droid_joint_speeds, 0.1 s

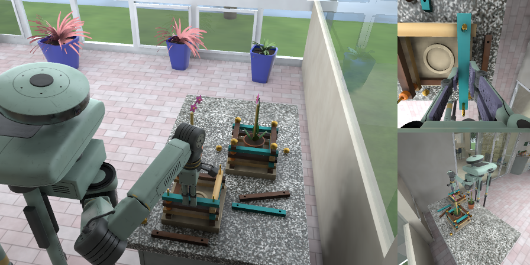R joints 67 115 -54 121 -49 104 69, 531 25 128, 0 0 -100, -2 -100 0, 19. Torso joints 610. Base. Camera 688 -748 967, -14 80 -59, 99 17 0

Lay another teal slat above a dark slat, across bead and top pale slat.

[0.00, 0.01, 0.02, 0.00, 0.01, 0.00, 0.00, 0.71, 0.000, 0.000, 0.000, 0.00]
